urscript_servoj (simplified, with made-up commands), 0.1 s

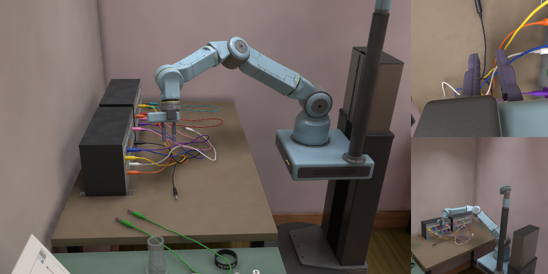R joints 0 56 53 63 -43 75 -76, 644 329 162, -4 42 -91, 100 8 0, 20. Torso joints 511. Base. Camera 621 1566 748, -6 -90 -43, -100 6 1
servoj([-0.0051, 0.9775, 0.9180, 1.0966, -0.7418, 1.3064, -1.3290])
rq_move(185)
set_torso([0.511])
set_base([0.000, 0.000, 0.0000])

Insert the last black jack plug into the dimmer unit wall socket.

servoj([-0.0380, 1.0137, 0.9150, 1.1054, -0.7475, 1.2727, -1.3408])
